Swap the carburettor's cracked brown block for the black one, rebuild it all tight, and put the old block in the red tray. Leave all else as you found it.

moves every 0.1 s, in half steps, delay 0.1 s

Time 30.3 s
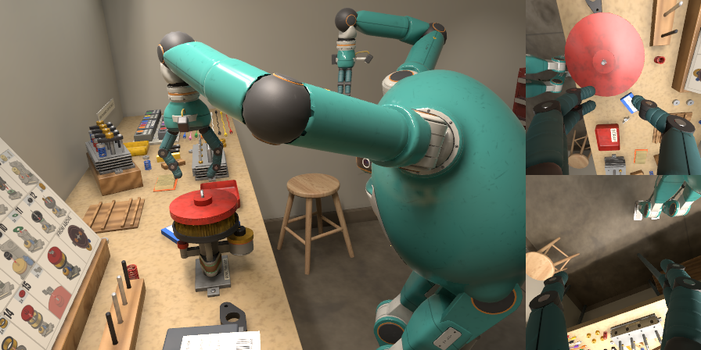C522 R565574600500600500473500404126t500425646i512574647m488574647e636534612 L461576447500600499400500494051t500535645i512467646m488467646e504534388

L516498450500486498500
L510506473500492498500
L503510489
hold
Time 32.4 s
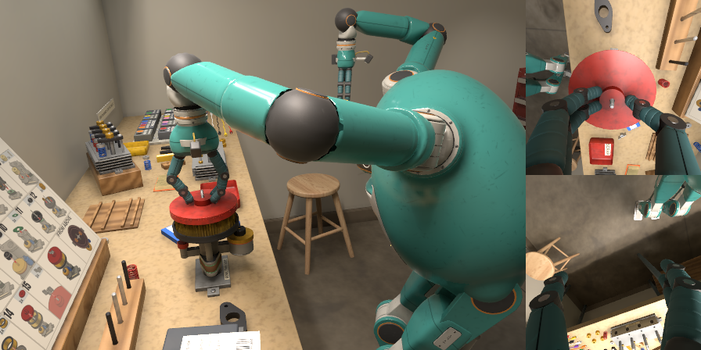C522 R565574600500600500473500404126t500425646i512574647m488574647e636534612 L463585440501600499401501487029t500524646i512478647m488478647e509537381

Lt500491497i500506498m500507498
Lt500483493i500512495m500513495
Lt500480491i500515494m500516494
L500494500t500478491i500516494m500518493
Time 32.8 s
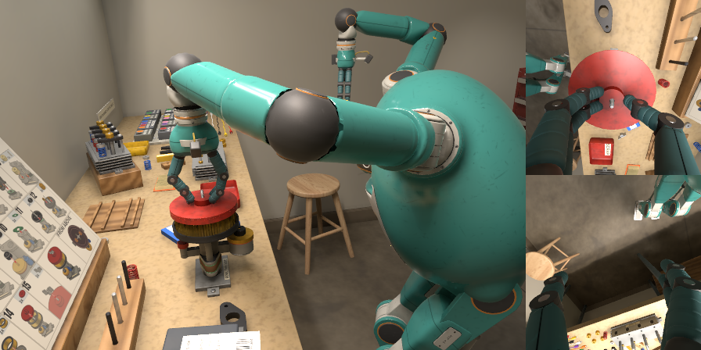C522 R565574600500600500473500404126t500425646i512574647m488574647e636534612 L463586440501600499401501487026t500522645i512480646m488478647e509537381

L500480500t500481493i500514496m500516495
L500464500t500486495i500511497m500513496
L500452500e502482508
L501448504
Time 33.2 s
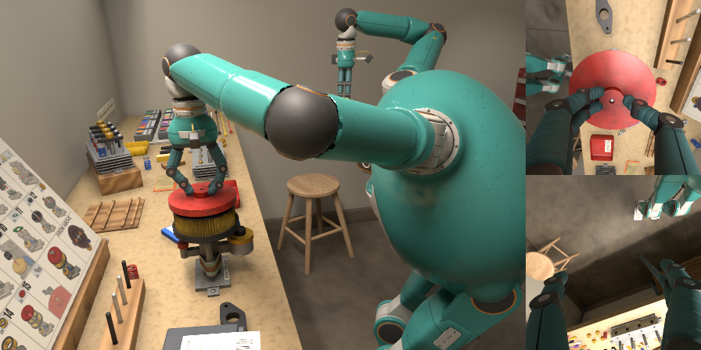C522 R565574600500600500473500404126t500425646i512574647m488574647e636534612 L463579440501600499401501487026t500522645i512480646m488478647e509535382

L502448510t500483494i500513496m500515495
L505460526500504500500t500481493i500514495m500517494
L509478549500508500500t500479492i500516495m500518494
L513496575500512500500
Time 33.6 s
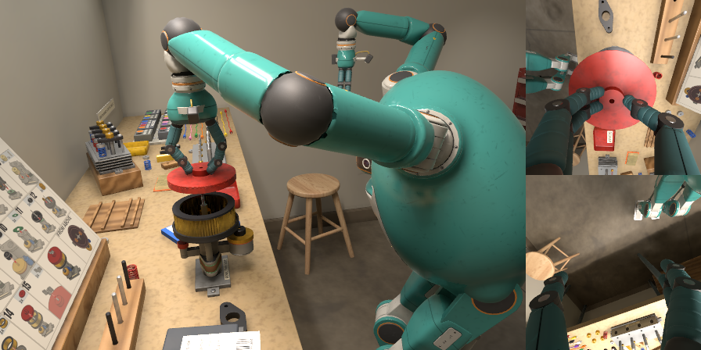C522 R565574600500600500473500404126t500425646i512574647m488574647e636534612 L464570446501600499401500490025t500522645i512480646m488478647e506532387

L517510593500516500500
L519524600500518500500
L519538598500516500500e464494563
L517552593500514500500
